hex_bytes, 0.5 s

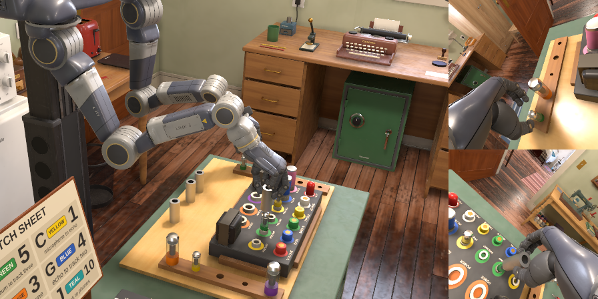R 153 730 1190, 0 100 0, 97 0 -24, 22, tips 16 28 124, 24 65 125, 6 64 126, -10 43 56, -22 42 51. L 115 813 1581, 0 100 0, -92 0 -40, 34, tips 15 -23 124, 24 -71 126, 7 -71 125, -10 -40 66, -21 -39 60. Base. Camera 1754, 3 46 89, 100 -6 0

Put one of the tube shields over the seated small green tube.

7F88068F17C5722802ED9800800800800800800800800800800800800800800800800800800800800800A55800800800800800800800800800800800800800800800800800800
